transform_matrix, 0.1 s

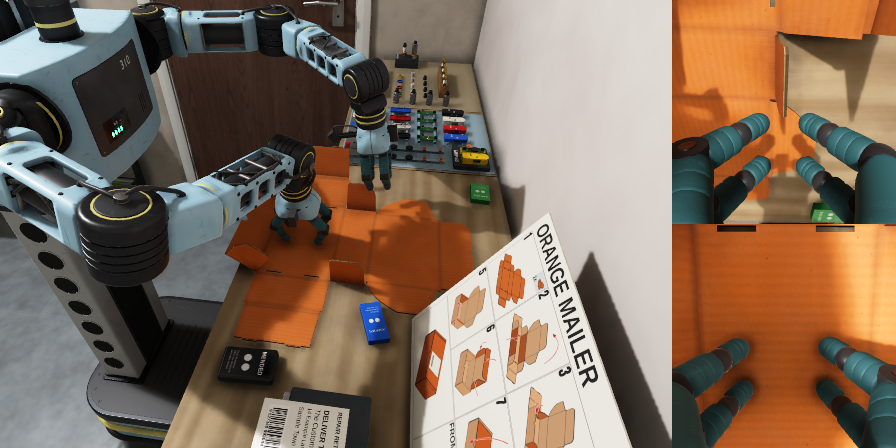R 450 -27 23, 0 25 -97, 100 -1 0, 49, tips 18 -33 131, 19 33 131, -19 33 131, -19 -32 131. L 596 91 86, 17 0 -98, 1 100 0, 20, tips 19 18 131, 19 -18 131, -19 -18 131, -19 17 131. Base. Camera 613 -686 634, -11 74 -66, 99 14 0
right matrix: 0.011 1.000 0.005 0.450 0.968 -0.012 0.250 -0.027 0.250 0.002 -0.968 0.023; gripper: 0.049; thumb: 0.018 -0.033 0.131; index: 0.019 0.033 0.131; middle: -0.019 0.033 0.131; ring: -0.019 -0.032 0.131
left matrix: -0.985 0.007 0.173 0.596 0.006 1.000 -0.005 0.091 -0.173 -0.004 -0.985 0.086; gripper: 0.020; thumb: 0.019 0.018 0.131; index: 0.019 -0.018 0.131; middle: -0.019 -0.018 0.131; ring: -0.019 0.017 0.131
base: 0.000 0.000 0.000

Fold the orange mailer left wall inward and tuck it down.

right matrix: 0.008 1.000 0.005 0.449 0.966 -0.009 0.257 -0.027 0.257 0.003 -0.966 0.014; middle: -0.019 0.032 0.131; ring: -0.019 -0.043 0.133
left matrix: -0.985 0.025 0.171 0.600 0.024 1.000 -0.008 0.087 -0.171 -0.004 -0.985 0.079; thumb: 0.019 0.019 0.131; middle: -0.019 -0.017 0.131
